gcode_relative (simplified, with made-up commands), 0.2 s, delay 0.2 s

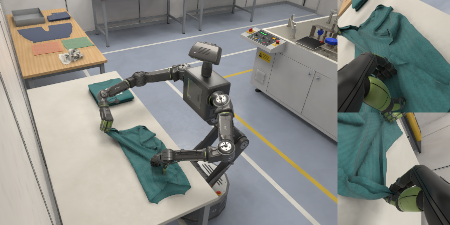R 639 -167 79, 35 18 -92, -14 98 14, 0, tips 18 44 125, 22 58 128, 5 50 127, -13 47 122, -27 49 109. L 449 239 19, 0 -1 -100, 1 100 -1, 49, tips 15 -15 125, 21 -79 126, 4 -79 125, -13 -80 121, -27 -82 109. Base. Camera 991 1309 1274, -39 -71 -58, -89 47 2

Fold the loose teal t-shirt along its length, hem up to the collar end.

T1 G91 G1 X-14.9 Y-6.1 Z9.0 A-0.8 B-1.2 C4.2 S0.0
T2 G91 G1 X0.0 Y0.0 Z0.0 A0.0 B0.0 C0.0 S53.8
T2 M100 (index) -0.6 0.6 -1.2
